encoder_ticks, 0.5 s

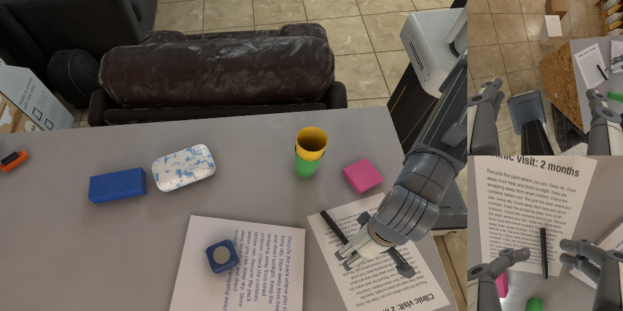R joints 39 91 191 0 -91 22, 526 -556 72, 0 0 -100, 49 -87 0, 40, tips 0 -29 129, 12 28 130, -12 28 130. L joints -18 117 102 15 -98 100, 547 -53 318, 22 -34 -92, -25 -93 28, 126, tips 0 75 145, 12 -74 147, -12 -74 147. Torso joints 715. Camera 670 -778 777, -50 -7 -87, 2 100 -9
2492,3085,191,2047,1013,2293,40,0,-29,129,12,28,130,-12,28,130,1848,3380,102,2217,931,3181,126,0,75,145,12,-74,147,-12,-74,147,715

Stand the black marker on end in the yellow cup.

2495,3025,188,2047,1073,2296,32,0,-25,129,12,24,131,-12,24,131,1848,3380,102,2217,931,3181,126,0,75,145,12,-74,147,-12,-74,147,715
